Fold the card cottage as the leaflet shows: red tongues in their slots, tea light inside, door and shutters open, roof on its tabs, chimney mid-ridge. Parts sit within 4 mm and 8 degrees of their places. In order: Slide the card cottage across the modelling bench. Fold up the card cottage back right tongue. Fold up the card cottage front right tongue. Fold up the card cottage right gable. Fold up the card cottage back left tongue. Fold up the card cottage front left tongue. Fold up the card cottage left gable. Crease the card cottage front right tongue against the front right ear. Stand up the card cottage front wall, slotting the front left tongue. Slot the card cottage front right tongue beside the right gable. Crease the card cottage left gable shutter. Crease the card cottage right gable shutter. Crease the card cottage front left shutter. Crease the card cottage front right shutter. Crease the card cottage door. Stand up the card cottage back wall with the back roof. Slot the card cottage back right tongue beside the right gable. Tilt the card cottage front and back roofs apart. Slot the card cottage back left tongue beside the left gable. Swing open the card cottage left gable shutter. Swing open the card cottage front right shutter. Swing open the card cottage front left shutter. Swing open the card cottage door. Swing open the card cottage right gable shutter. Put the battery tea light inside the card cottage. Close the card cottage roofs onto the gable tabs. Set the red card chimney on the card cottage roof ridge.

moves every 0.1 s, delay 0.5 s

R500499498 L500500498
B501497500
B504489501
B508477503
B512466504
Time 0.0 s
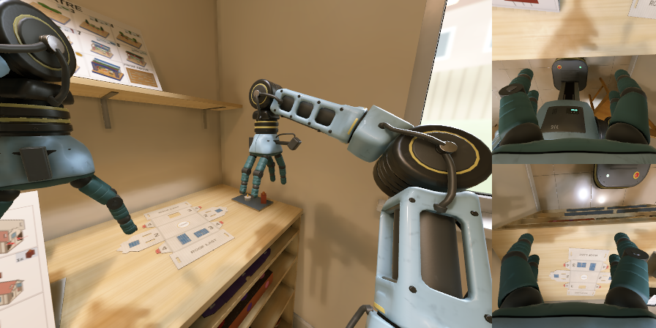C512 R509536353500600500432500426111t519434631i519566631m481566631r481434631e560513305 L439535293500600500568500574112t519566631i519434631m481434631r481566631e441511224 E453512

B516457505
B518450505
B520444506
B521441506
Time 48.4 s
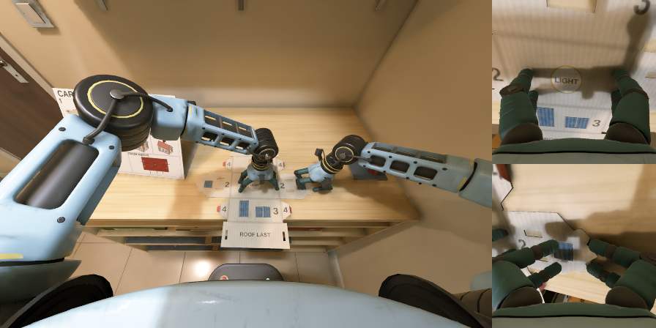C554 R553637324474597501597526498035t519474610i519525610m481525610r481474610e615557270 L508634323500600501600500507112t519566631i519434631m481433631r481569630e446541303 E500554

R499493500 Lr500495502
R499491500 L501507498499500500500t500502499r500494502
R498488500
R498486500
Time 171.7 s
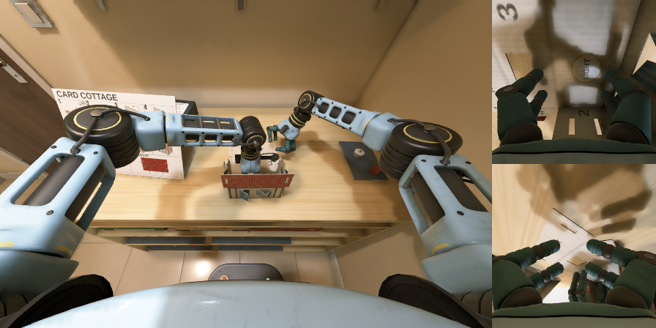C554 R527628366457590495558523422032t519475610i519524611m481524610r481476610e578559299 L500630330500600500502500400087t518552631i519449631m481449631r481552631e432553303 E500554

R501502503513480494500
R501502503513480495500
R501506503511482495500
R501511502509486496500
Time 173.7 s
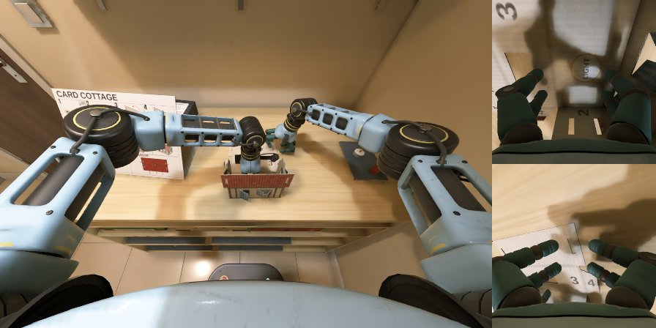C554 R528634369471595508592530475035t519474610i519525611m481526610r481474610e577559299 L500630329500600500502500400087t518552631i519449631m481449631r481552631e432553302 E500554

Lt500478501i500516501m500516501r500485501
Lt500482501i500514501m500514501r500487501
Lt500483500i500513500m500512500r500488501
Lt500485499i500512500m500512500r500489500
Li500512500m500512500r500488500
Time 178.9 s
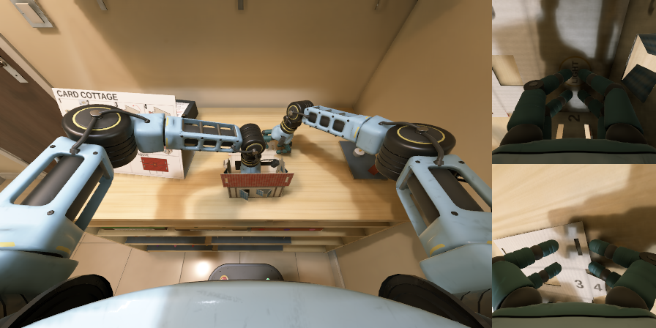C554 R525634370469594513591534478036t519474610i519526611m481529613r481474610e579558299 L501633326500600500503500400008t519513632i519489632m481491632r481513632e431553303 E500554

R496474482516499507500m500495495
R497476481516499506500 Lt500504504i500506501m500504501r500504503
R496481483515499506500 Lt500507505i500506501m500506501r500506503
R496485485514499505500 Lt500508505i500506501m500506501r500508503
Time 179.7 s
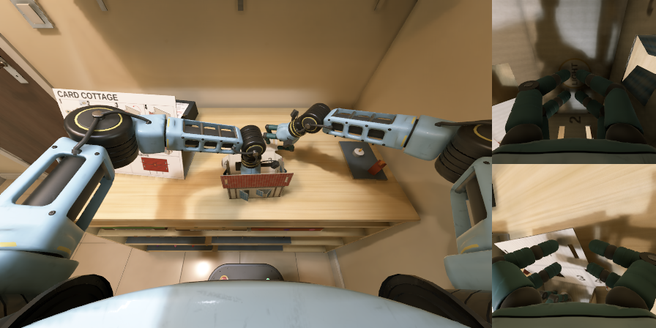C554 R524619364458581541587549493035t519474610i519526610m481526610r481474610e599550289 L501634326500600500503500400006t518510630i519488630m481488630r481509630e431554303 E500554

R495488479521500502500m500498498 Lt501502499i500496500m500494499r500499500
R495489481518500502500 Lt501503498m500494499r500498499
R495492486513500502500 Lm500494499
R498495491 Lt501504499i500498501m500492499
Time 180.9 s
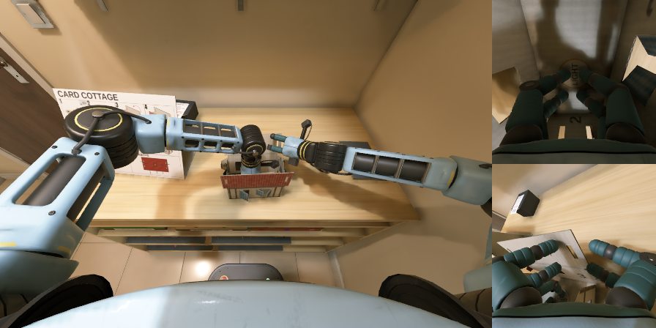C554 R526610353453554570584551518035t519474610i519526610m481525609r481474610e613557274 L501633326500600500503500400011t519514630i519487630m481483630r481511630e432554304 E500554

R517497507e501486498 Lt500495500m500507500r500504501e503506500
R507499504
hold
hold
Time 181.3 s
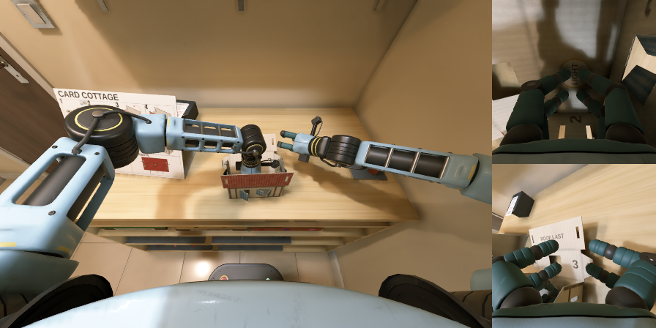C554 R536609356453559566585551514035t519474610i519526610m481525609r481474610e615551271 L501633326500600500502500400009t518512632i519488632m481484632r481513631e432553304 E500554

hold
Rt500505506i500495504m500495504r500505504
Rt500507507
Rt500507506
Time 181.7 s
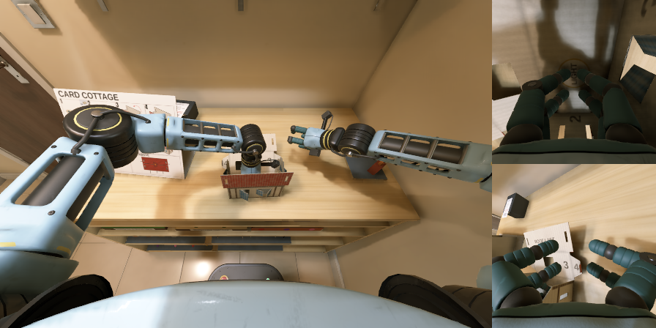C554 R542608358453561564584552512035t519474610i519526610m481526610r481474610e615548270 L501633326501600500502500400008t518512633i519488632m481485633r481516632e432553304 E500554

Rt500507506i500498503m500498503r500504503
Rt500508506i500507504m500507504r500502504
Rt500508505i500511503m500511503r500500503 Lt500501498i500500499m500504498r500495498
Rt500506505i500511503m500511503r500498503 Lt501502496m500505497r500492497
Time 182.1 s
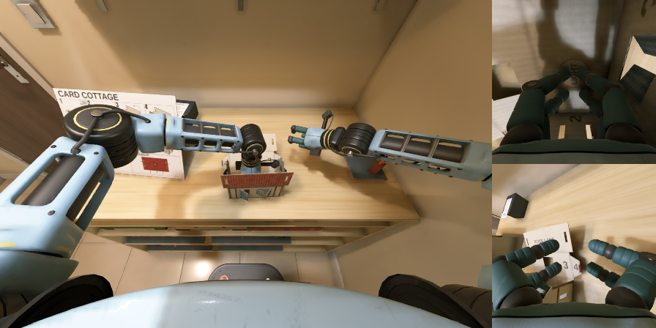C554 R542608358453561564584552512029t519477615i519523612m481523613r481477613e615548270 L501633326500600500502500400008t518512633i519488632m481485633r481516632e432553304 E500554

Rt500500506i500509503m500509503r500497504 Lt501505496m500506497r500489496
Rt500496506i500506503m500506503r500497504 Lt501502496m500508496r500487495
Rt500493506i500505503m500505503r500497504 Lt500500501i500498501m500509497r500488496
Ri500505503m500505503r500496504 Lt500498502i500494503m500508499r500495499
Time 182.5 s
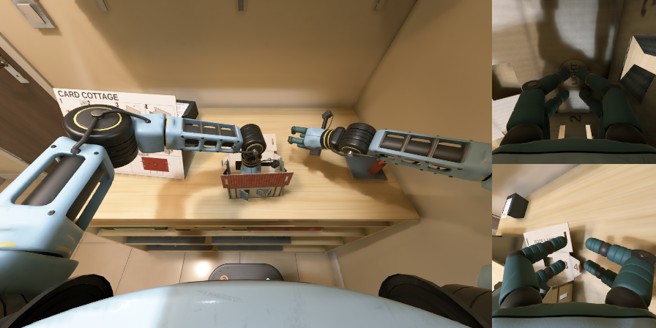C554 R542608358453561564584552512023t519486622i519526616m481526617r481480617e615548270 L501633326500600500502500400008t518512633i519488632m481485633r481516632e432553304 E500554

Ri500505502m500505502r500495503
Ri500505502m500505502r500495503 Lt499498504i500496503m500496502r500508503
Ri500505502m500505502r500495503 Lt498497504m500493504
Ri500505502m500505502r500495503 Lt497496503m500491503
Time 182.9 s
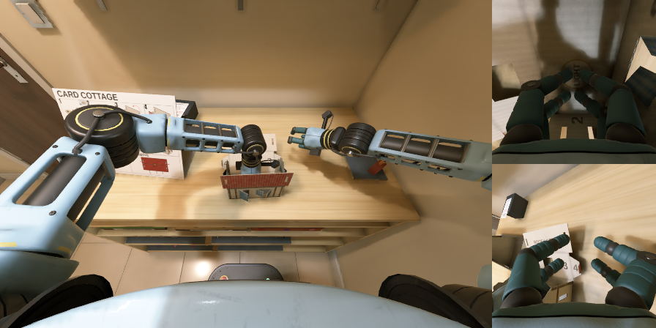C554 R542608358453561564584552512034t519484629i519535620m481535620r481476621e615548269 L501634326500600501502501400007t519515628i519491629m481489629r481505628e432553303 E500554

R499501501i500505502m500505502r500495503 Lt498501504i500498502m500490503
R499502503i500505502m500505502r500495502 Lt498506503i500499502m500490503
Ri500505502m500505502r500495502 Lt499511502i500500501
R498502503i500505501m500505501r500494502
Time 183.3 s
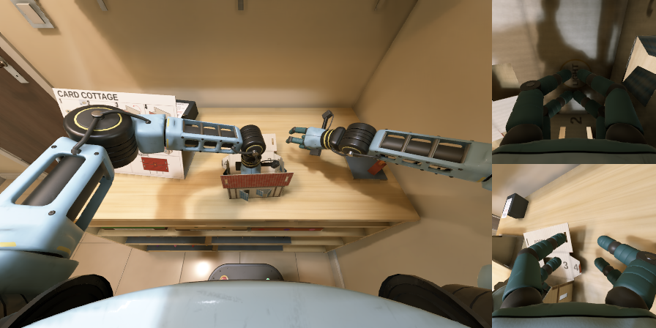C554 R542608358453561564584552512043t519481631i519540622m481540622r481471624e615548270 L501633326501600501502501400006t519510631i519488631m481490630r481509630e432553304 E500554

Ri500505501m500506501r500495502 Lt502507498i500500498m500502499
Ri500505501m500506501r500495502 Lt502508498m500501500
Ri500505501m500505501r500495502 Lt503509498i500497499r500500501
Ri500505501m500505501r500495501 Li500496500m500500502r500500502
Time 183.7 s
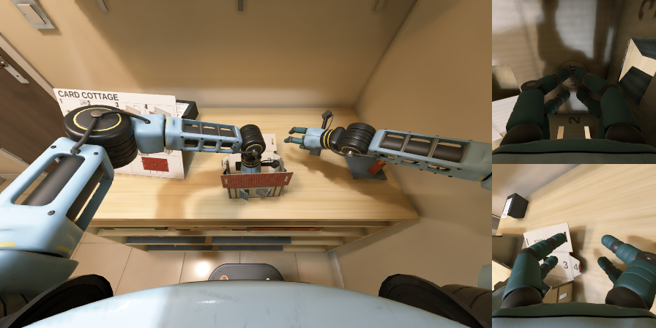C554 R542608359453561564584552512049t519481631i519546625m481546625r481465627e615548271 L501633326502600500502500400005t518509632i519488632m481486631r481512631e431554304 E500554

R499500500498501500500i500505501m500505501r500494501 Lt500500501i500495501r500498502
R500501499494503502500i500505500m500505500r500494501 Lt499495502i500495503m500502502r500497502
R500503499489506504500i500505500m500506500r500495501
R501504499485509506500i500506500m500506500
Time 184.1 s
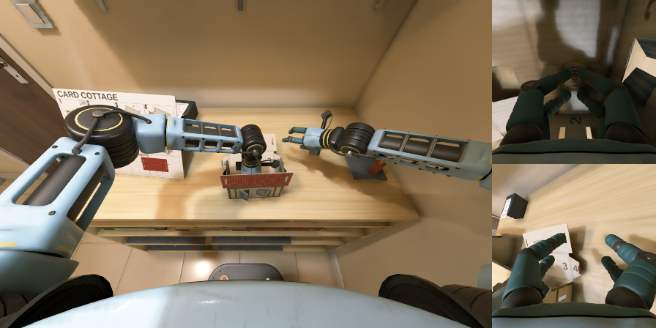C554 R542609359453561564584552512054t519481631i519552626m481553626r481459630e614548270 L501633326500600500502500400012t520517629i519489630m481488630r481512630e432553304 E500554

R501506500482510507500i500505500m500505500 Lt498493500i500504500m500500499r500502499
R502506500481511508500i500505500m500505500 Lt497491500i500506499r500504499
R502506499480511508500i500505500m500505500 Lt497491500i500508499r500504499
R502505498480511508500i500505500m500505500 Lt497493500i500509499
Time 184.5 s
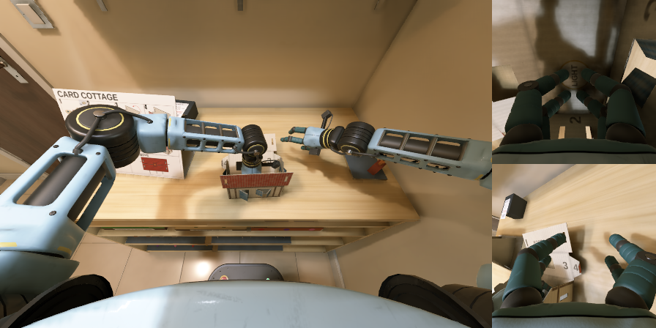C554 R542609359454564562584554507060t519481631i519558626m481558626r481453631e614547271 L501633326499600500502501400015t520516631i519485631m481487631r481511631e432553304 E500554

R502505498480511508500i500505499m500506499 Lt498498500i500508499r500501501
R502506499480511508500i500505499m500506499 Lt500505501i500504500m500499501r500500502
R502506500479511508500i500505499m500506498 Lt502509501i500495501r500498502
R502506499479511508500i500505499m500506498 Lt504514501i500491501m500499502r500496502
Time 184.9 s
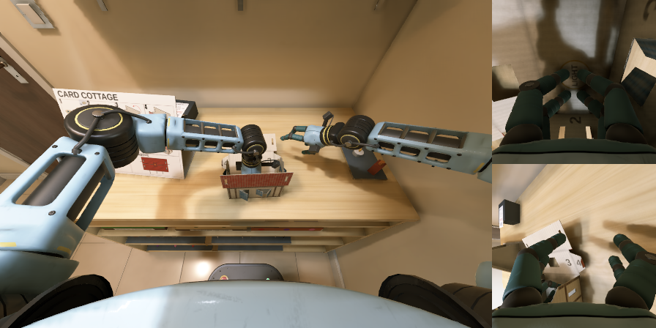C554 R543611358455572553578561485066t519481631i519564626m481565626r481451631e613546273 L501633326501600500502500400006t518509631i519487631m481488631r481513630e432553304 E500554

R502505499480511509500i500505499m500506498 Lt505515500i500491500r500494501
R502506498480511508500i500505499m500505498 Lt504515501i500491501m500501502r500494501
R502506499480511508500i500505499m500505498 Lt502509501i500492501r500494501
R502506499480511508500i500505498m500505498 Lt498500502i500498501
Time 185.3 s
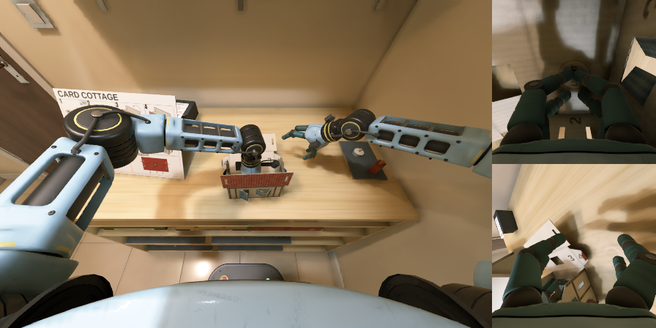C554 R544613357454578542569561462072t519481631i519569626m481571626r481451631e611546275 L501633326501600500502500400000t517508630i519492631m481488630r481514630e432553304 E500554

R501505499480511508500i500505498
R502506499480511508500i500506497m500504498e492503509
R502507499480511508500m500504498e493504510
R502507500480511508500i500505498m500504498e492504510
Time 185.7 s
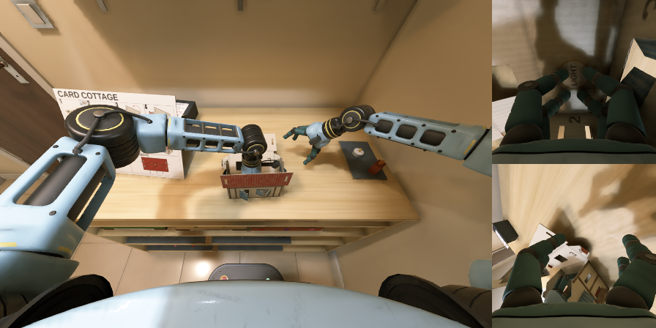C554 R545615356451582529557556440078t519481631i519576624m481577623r481451631e609547278 L501633326499600500503500400022t522522631i519483631m481488631r481513632e432553304 E500554

R502507500480511508500i500504498m500504498
R502506500480511508500i500504498m500504498
R503506499480511508500i500505497m500504498
R503507499480511509500i500505497m500504497
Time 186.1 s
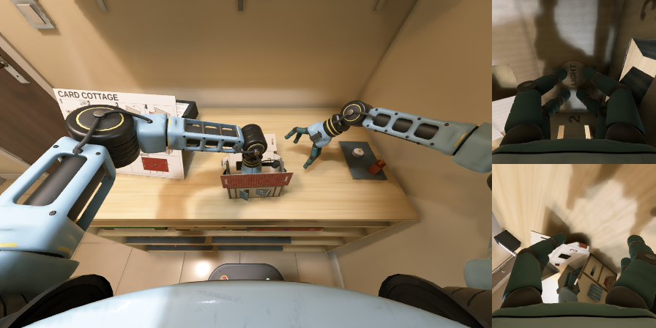C554 R546617356446582517544545422084t519481631i519581622m481582621r481451631e607549281 L501633326499600500503500400021t520520632i519483632m481487632r481511632e432554304 E500554

R503507499480511509500i500505496m500505496
R502507499480511508500i500504497
R502507500480511508500
R502507499480511508500
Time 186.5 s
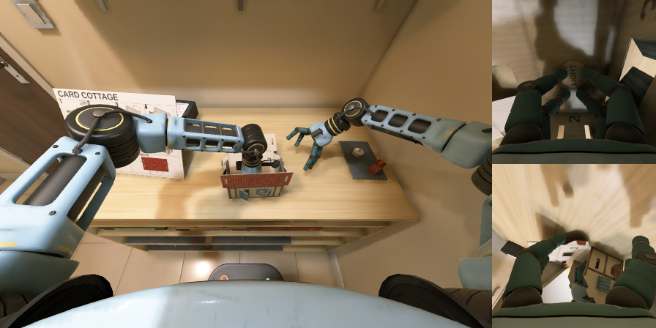C554 R547619355440579506529529409089t519481631i519586619m481587619r481451631e604551284 L501633326499600500503500400021t520520632i519483632m481487632r481511632e432553304 E500554

R500508500479511508500
R495512502479509508500
R488515505480506508500
R481517508484502507500
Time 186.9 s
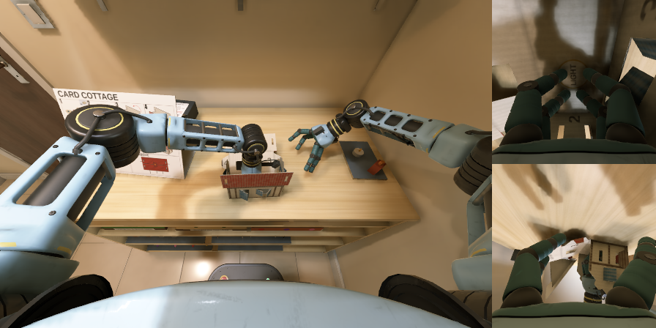C554 R548621354432573496516510402094t519481631i519592615m481592615r481451631e601554287 L501633326499600500503500400021t520520632i519483632m481487632r481511632e432553304 E500554

R478516509488499506500
R483511506
hold
hold
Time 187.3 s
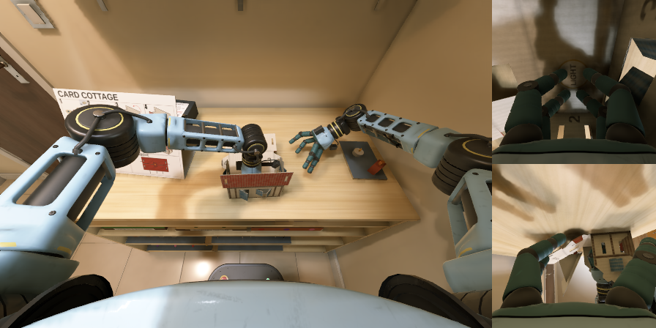C554 R547624354425565488505487401095t519481631i519592615m481592615r481451631e595560291 L501633326499600500503500400021t520520632i519483632m481487632r481511632e432553304 E500554

L497513501
hold
R498501501
R492501501
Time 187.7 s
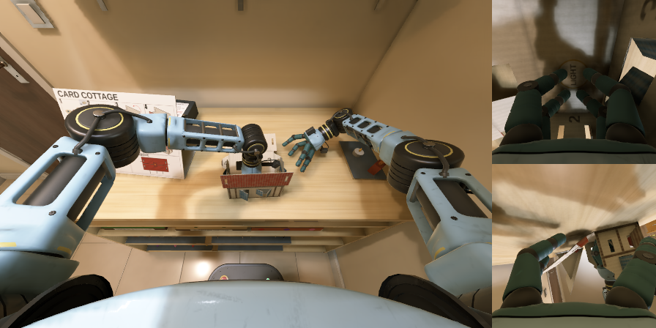C554 R542628356422559480507477403095t519481631i519592615m481592615r481451631e583567296 L501633325499600499503499400021t520520632i519483632m481487632r481511633e433553304 E500554

R483501501
R474501500
R469501500
R474500497503497502500
R484498494507492505500
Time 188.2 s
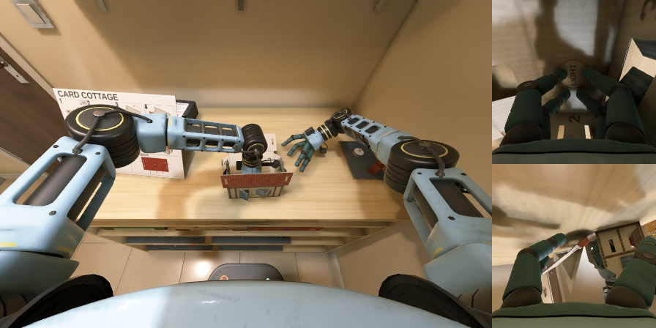C554 R541628356422559481507477403095t519481631i519592615m481592615r481451631e583567296 L501633325499600500503500400021t520520632i519483632m481487632r481511633e432553304 E500554

R494497490511487507500
R499497486514484507500
R500497483514482505500
R500497481513481503500
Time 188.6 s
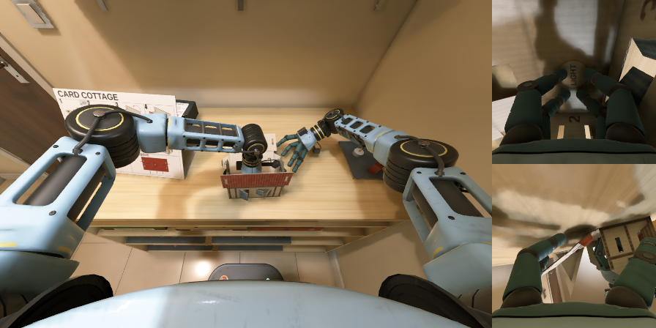C554 R533628356422559480508478403095t519481631i519592615m481592615r481451631e582567297 L501633325499600500503500400021t520520632i519483632m481487632r481511633e432553304 E500554

R499496480512482501500
R498494479510485498500e517484494
R496492478509489497500
R496490477508492496500
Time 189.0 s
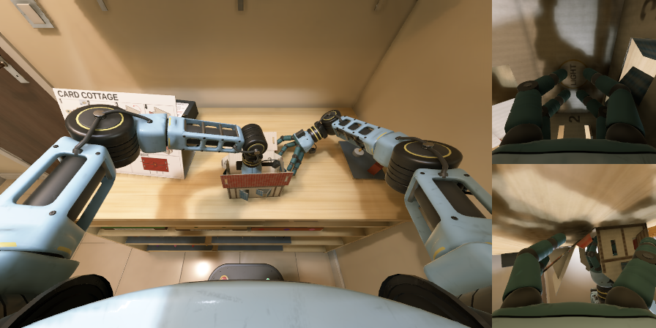C554 R531627352421556476524493403095t519481631i519592615m481592615r481451631e585567296 L501633325499600499503499400021t520520632i519483632m481487632r481511633e432553304 E500554

R496492481506495497500r500501500
hold
R498498495501499499500t500501500
Rt500502500r500502500
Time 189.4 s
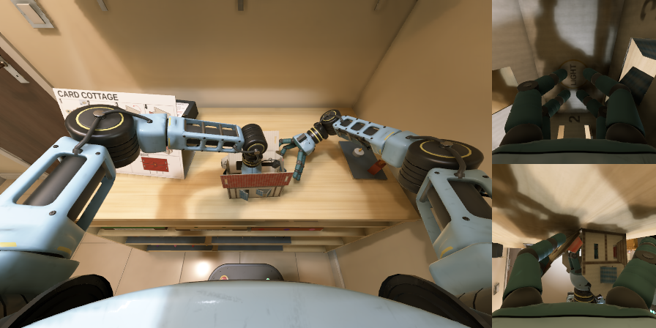C554 R531625345426560470541504409095t519481631i519592615m481592615r481451631e590563294 L501633325499600499503499400021t520520632i519483632m481487632r481511633e432553304 E500554

hold
Rt499503499
Rt499503499
Rr500500499
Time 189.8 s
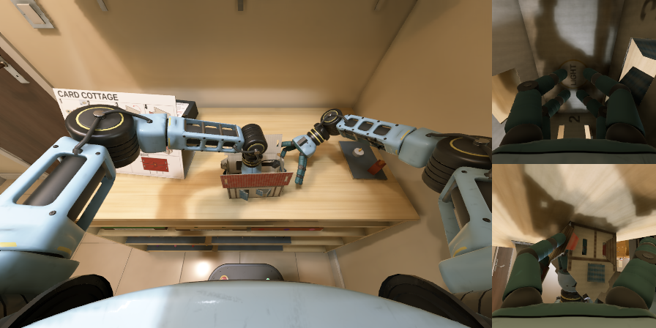C554 R531623340429564470545508411095t519481631i519592615m481592615r481451631e595559291 L501633326499600499503499400021t520520632i519483632m481487632r481511633e432553304 E500554

Rt499502499r500499500
hold
Rt500500499
Rt501500500
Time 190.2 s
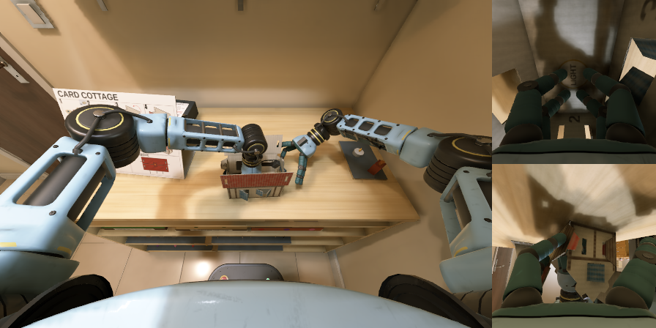C554 R531623340429564470545508411094t518482631i519592615m481592615r481452631e595559291 L501633325499600499503499400021t520520632i519483632m481487632r481511633e432553304 E500554

Rt501499501
Rt501499501
Rt501499501
Rt500500501
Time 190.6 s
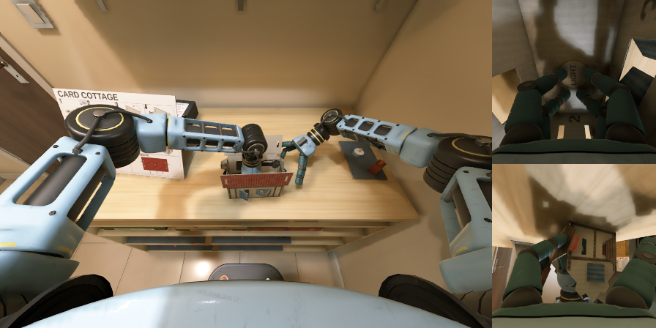C554 R530623340429564470545508411093t518483631i519592615m481592615r481451631e595559291 L501633325499600499503499400021t520520632i519483632m481487632r481511633e432553304 E500554

Rt499501500r500501500
Rt498503499
R499500497500500499500t498504498r500502500
R499499492501499498500t498504498
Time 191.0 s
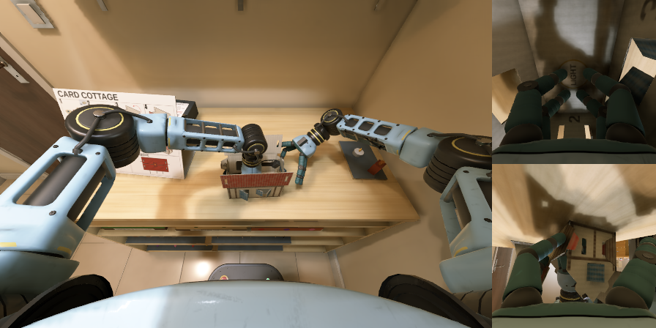C554 R531623340429564470545508411095t519481631i519592615m481592615r481451631e595559291 L501633325499600499503499400021t520520632i519483632m481487632r481511633e432553304 E500554

R499497489502499498500t498504498r500501500
R499497489502499498500t499503498r500499500
R499498492t501502499r500499500
Rt503500500
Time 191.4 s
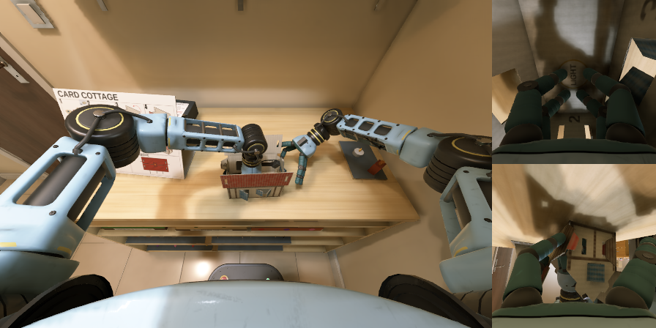C554 R531623340429564470545508411095t518481632i519592615m481592615r481451631e595559291 L501633325499600499503499400021t520520632i519483632m481487632r481511633e432553304 E500554

Rt504499501
Rt504498502
R499500501t502498502 L499500501500500500500
Rt499499502
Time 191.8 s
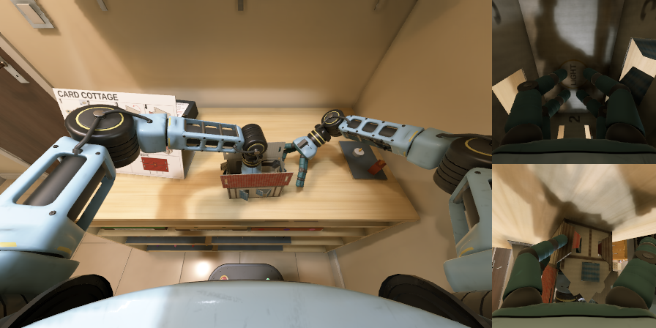C554 R530622336431567471546509412093t517483630i519592615m481592615r481452631e598557289 L501633325499600499502499400021t520520632i519483632m481487632r481511633e432553304 E500554

Rt496501501 Li500505499m500501498r500503498
Rt493504499 Lm500498498r500506499
Rt493505497 Lr500505499
Rt495505495 L499501498t499500501i500502500m500499500
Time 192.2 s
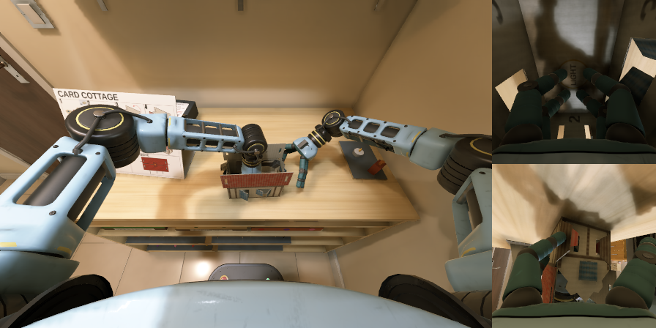C554 R531622336431567471546509412095t521481631i519592615m481592615r481452631e599557289 L501633326499600499503499400021t520520632i519483632m481487632r481511633e432553304 E500554

R499500498t499504495
R499500498t503501497 Lr500499500
R499500496t506498500 Lt499499501
R499499495501500500500t506495503 Lt498499501
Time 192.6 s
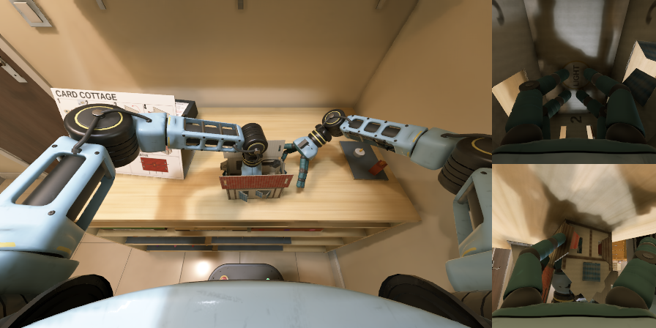C554 R531622335431567471546509412094t517482632i519592615m481592615r481452631e599556287 L501632325499600499502499400019t519521633i519486631m481488631r481512631e432553303 E500554

Rt507495505
Rt507498504
R499500498t504500504 Lt499500500
Rt499503502
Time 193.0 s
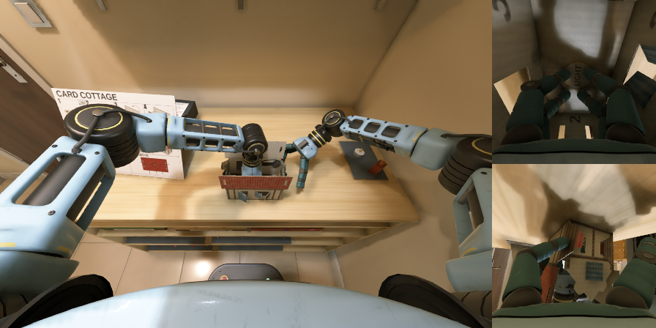C554 R530622335431567471546509412092t517484628i519592615m481592615r481452631e599556287 L501632325500600499502499400018t519522634i519487631m481487631r481512631e432553303 E500554

Rt495503499
R499499499t492504496r500502501 L499500499500500500500
Rt493498496r500501501
Rt494497495 L499500499
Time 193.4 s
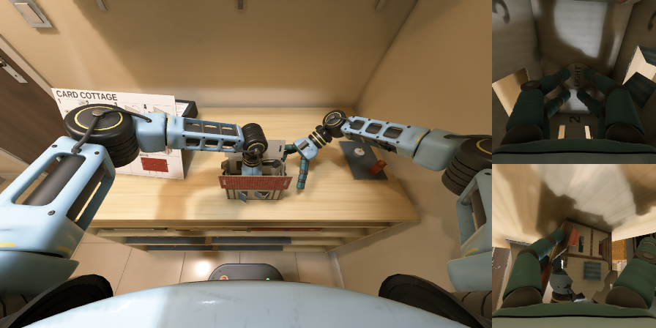C554 R530622334431567471546509412096t525479633i519592615m481592615r481451631e600556287 L501632325500600499502499400018t518521634i519487631m481487631r481512631e432553303 E500554

Rt496499495
Rt499502496r500500499 Lt499500501
Rt503505500
Lt498500501
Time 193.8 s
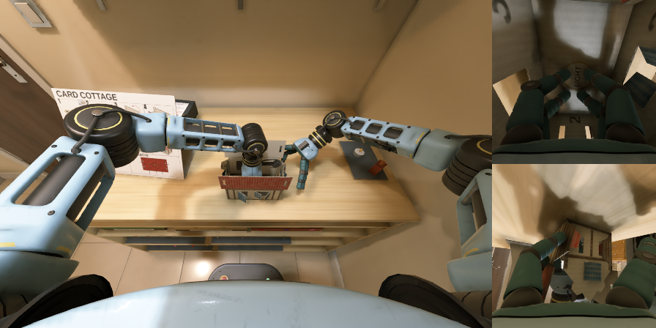C554 R530622334431567471546509412094t519482632i519592615m481592615r481452631e600556286 L502632325500600499502499400018t517522634i519487631m481487631r481512631e432553303 E500554

hold
R499500497
R500499495t500502500 Lt498499501
R500499494
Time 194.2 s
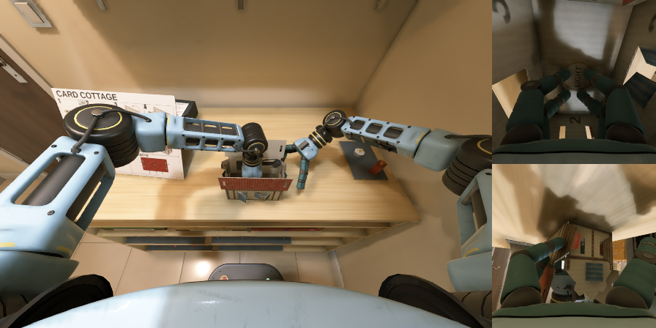C554 R530622334431567471546509412095t515480627i519592615m481592615r481452631e600556286 L502632324500600499502499400019t517523635i519487631m481487631r481512631e432553303 E500554

R500499494t500503499 Lt498500501
hold
R499499497498501500500
R498498497494505500500
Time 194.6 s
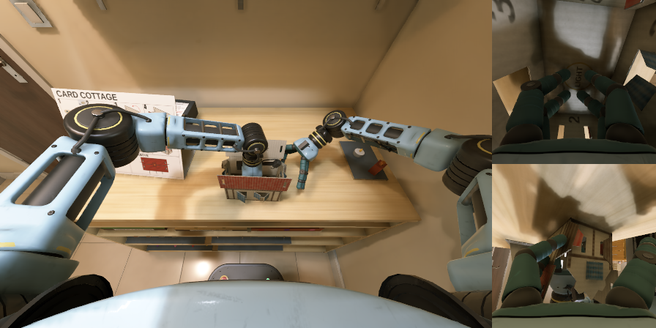C554 R531622334431567471546509412094t518482629i519592615m481592615r481452631e600556286 L502632324500600499502499400020t515523635i519487631m481487631r481512631e432553303 E500554

R496497496489508501500
R496496495485510503500
R495496494483510505500
R495496495483509507500t500501500
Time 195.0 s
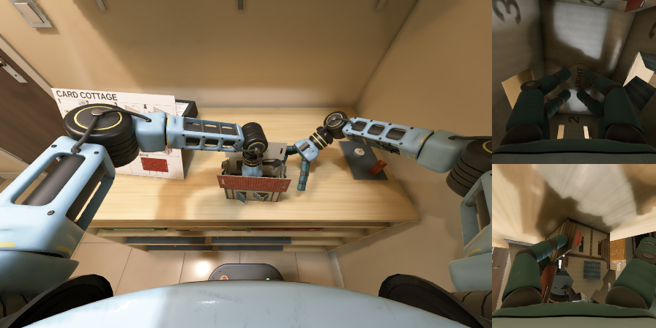C554 R531622333431567471546509412093t518483628i519592615m481592615r481452631e601556285 L502632325500600499502499400020t514524637i519487631m481487631r481512631e432553303 E500554

R496496495485508507500
R496497496488505508500
R496498497491503507500
Li500499500
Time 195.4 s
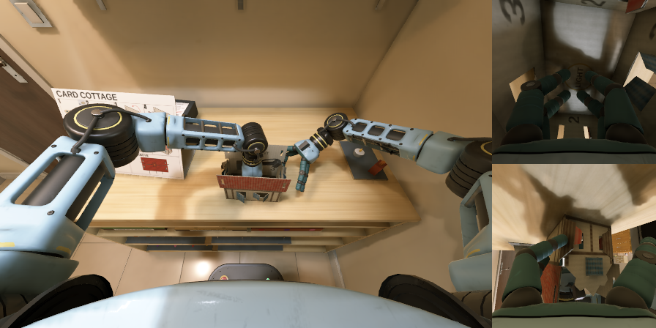C554 R530621331427561469537497407092t518484628i519592615m481592615r481452631e601557285 L502632325500600498502498400021t514524637i519487631m481487631r481512631e432553303 E500554

Li500498500
hold
Li500497500
hold
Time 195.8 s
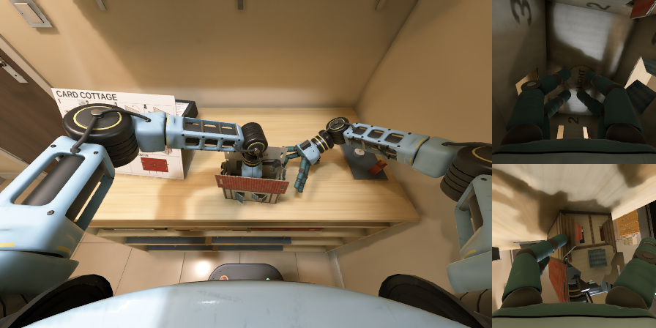C554 R529620331420550466531486406093t518483628i519592615m481592615r481452631e601560285 L501632324500600499502499400020t513525637i519488631m481488631r481512631e432553303 E500554

hold
R498501497505500498500
R499503496511500496500
R501506496517500493500
R503507497520500492500
R505508502517500493500 Li500501500
